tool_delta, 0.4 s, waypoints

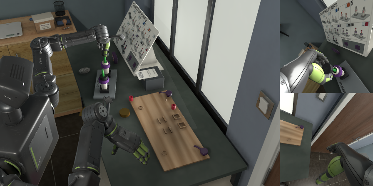R -35 902 716, 0 100 0, 99 0 -15, 96, tips 15 -12 123, 21 106 124, 4 106 125, -13 107 122, -28 104 102. L -187 992 1502, -8 99 8, -2 8 -100, 35, tips 15 -21 124, 21 -70 125, 4 -72 125, -12 -65 122, -27 -68 110. Base. Camera 1183, 0 65 76, 100 0 0

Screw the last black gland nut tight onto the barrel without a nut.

R500500500 L493490521501499493485t501486498i500509498m500505499r500500500l500500500 B500500500
